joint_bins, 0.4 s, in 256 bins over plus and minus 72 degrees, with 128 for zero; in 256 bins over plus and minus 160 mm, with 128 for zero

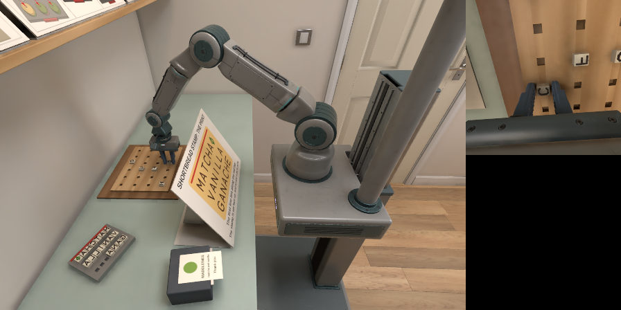R joints 16 52 1 92 -1 35 74, 601 -151 34, 1 0 -100, 100 2 1, 26. Torso joints 615. Base. Camera 265 620 710, 6 -77 -64, -100 -5 -3

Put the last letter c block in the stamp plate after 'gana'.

128 128 128 128 128 128 128 27 128 128 128 128
